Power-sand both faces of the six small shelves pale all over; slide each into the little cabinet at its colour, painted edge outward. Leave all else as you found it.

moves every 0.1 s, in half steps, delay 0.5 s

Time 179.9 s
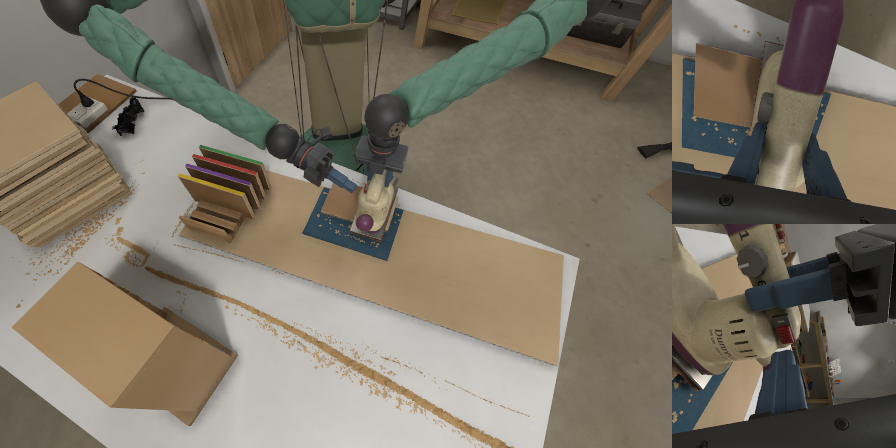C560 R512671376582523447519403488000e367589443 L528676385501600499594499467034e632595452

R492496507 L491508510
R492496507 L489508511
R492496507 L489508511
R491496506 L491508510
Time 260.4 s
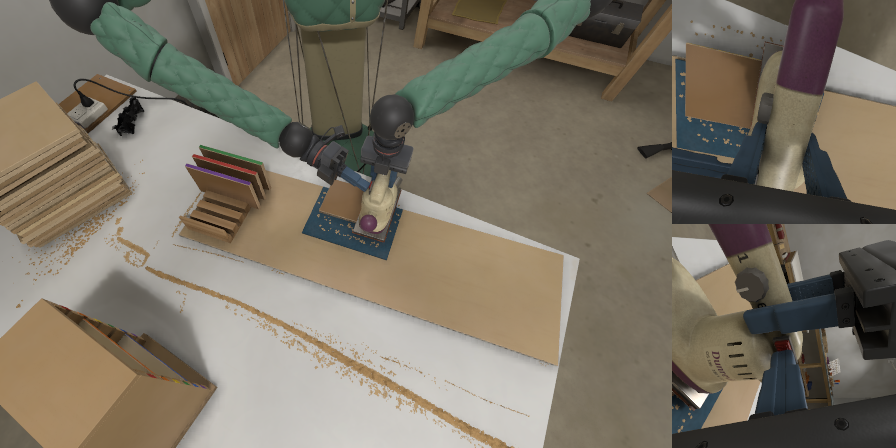C560 R521671377581523447519403488000e377586438 L531676385500600500594500466034e634595454

R473496507
R470496512 L500508506
R482496509
hold
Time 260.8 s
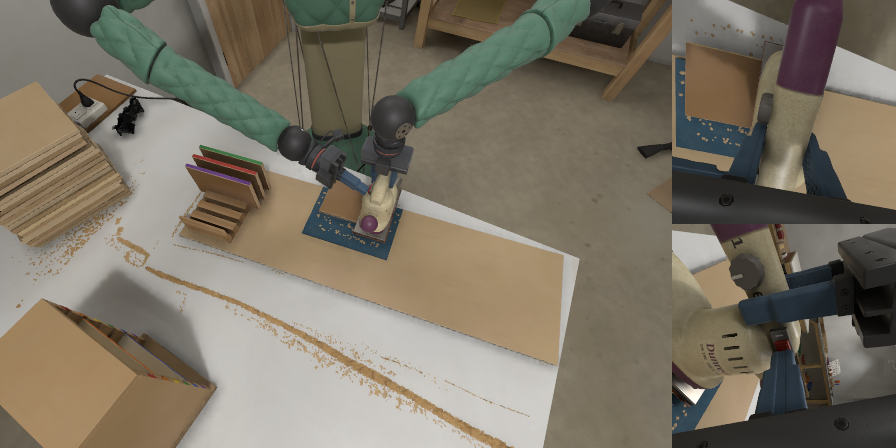C560 R520671374582522447519403488000e376588438 L531676384500600500594499466035e634595454

hold
R503496501
hold
hold
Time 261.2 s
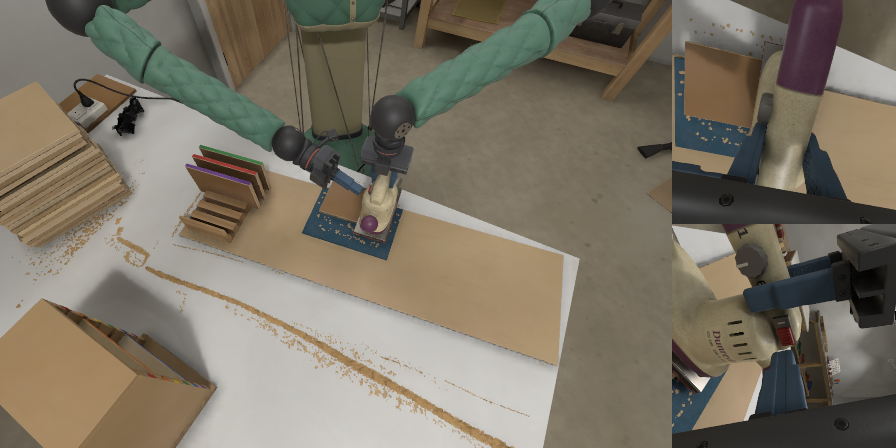C560 R516671375582522447519403488000e372588440 L531676384501600499594499466035e634594454

hold
hold
hold
hold
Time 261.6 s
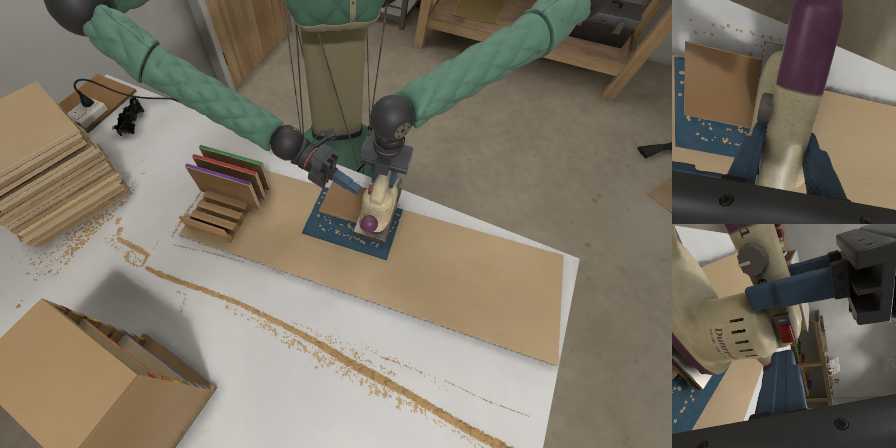C560 R515671375582522447519403488000e371588440 L531676384501600499594499466035e634594453

hold
hold
hold
hold
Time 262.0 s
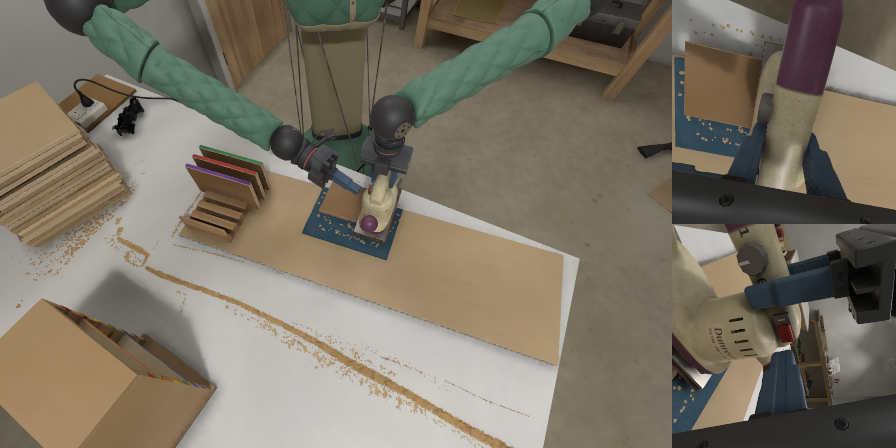C560 R515671375582522447519403488000e371588441 L531676385501600499594499466035e634594454

hold
hold
hold
hold
